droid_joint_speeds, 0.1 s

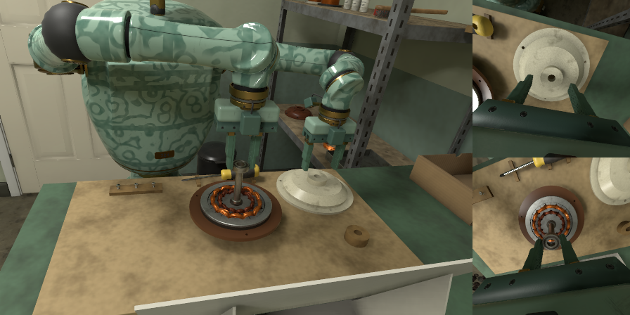R joints 121 -3 -99 69 -104 106 -129, 522 65 163, 1 -1 -100, 24 97 0, 33. L joints 101 64 -84 112 129 -115 75, 479 314 91, 0 0 -100, 21 98 0, 70. Torso joints 226. Base. Camera 997 -196 471, -77 41 -48, 42 90 9

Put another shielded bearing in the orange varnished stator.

[-0.02, 0.00, 0.00, 0.05, -0.01, -0.03, 0.06, 0.79, 0.00, 0.00, 0.00, 0.00, 0.00, 0.00, 0.00, 0.36, 0.000, 0.000, 0.000, 0.00]
